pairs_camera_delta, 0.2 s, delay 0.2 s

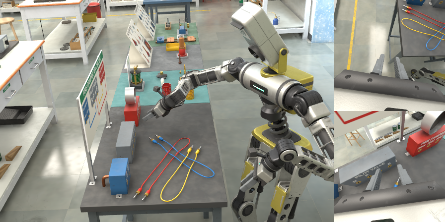R -94 24 2002, -69 44 58, 35 -50 79, 45. L 279 266 1467, -58 65 50, 24 -45 86, 28. Base. Camera 1088, -6 -89 -46

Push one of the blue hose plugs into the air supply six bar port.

R: position x=+17 y=+41 z=+19 rotation rx=-2.5 ry=+16.3 rz=+4.8 grip=-9 | L: position x=+0 y=+0 z=+0 | base forward=+0 left=+0 turn_left=+0.0
